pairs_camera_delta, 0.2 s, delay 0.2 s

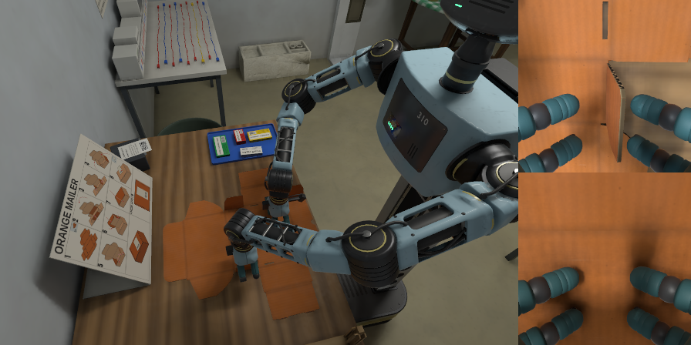R 61 167 1038, 0 65 76, 22 74 -63, 34, tips 19 -25 109, 19 25 109, -19 25 109, -19 -25 110. L -39 273 889, 1 64 77, 22 74 -63, 34, tips 19 25 110, 19 -25 110, -19 -25 110, -19 26 110. Base. Camera 897, 0 -65 -76

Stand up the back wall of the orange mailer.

R: position x=+0 y=+5 z=+8 rotation rx=+0.2 ry=+0.1 rz=-0.2 grip=+6 thumb thumb_x=+0 thumb_y=-4 thumb_z=+3 index index_x=+0 index_y=+5 index_z=+3 middle middle_x=+0 middle_y=+5 middle_z=+3 ring ring_x=+0 ring_y=-3 ring_z=+2 | L: position x=-28 y=+24 z=+11 rotation rx=-0.2 ry=-0.6 rz=+0.4 grip=-1 thumb thumb_x=+0 thumb_y=+0 thumb_z=-1 index index_x=+0 index_y=-1 index_z=+1 middle middle_x=+0 middle_y=+0 middle_z=+0 ring ring_x=+0 ring_y=-1 ring_z=-1 | base forward=+0 left=+0 turn_left=+0.0
